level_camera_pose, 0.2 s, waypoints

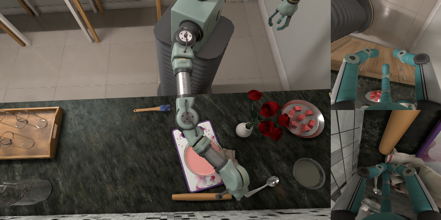R 300 957 -47, 29 93 -23, 5 23 97, 1, tips 0 -6 147, 7 6 147, -9 6 145. L 594 823 820, 0 100 0, 66 0 75, 35, tips 0 26 147, 22 -13 146, -22 -13 146. Base. Camera 1899, -4 93 36, 100 4 0
R575739238529593477505523597001t500500500i500500500m500500500 L649706455500600500566500575035t500500500i500500500m500500500 B500500500

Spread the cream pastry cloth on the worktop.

R577739237529593477505523597030t500526481i469480471m527484478 L649706455500600500566500575036t500500499
